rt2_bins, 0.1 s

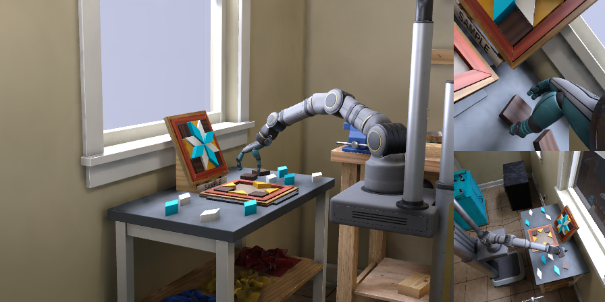R 651 -210 45, 0 0 -100, 99 13 0, 64, tips 13 1 104, 18 77 106, 3 78 105. Base. Camera -437 1891 527, 49 -86 -17, -87 -49 1

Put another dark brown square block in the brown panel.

0 128 128 128 128 128 128 51 128 128 128 128 128 128 128 128 128 128 128 128
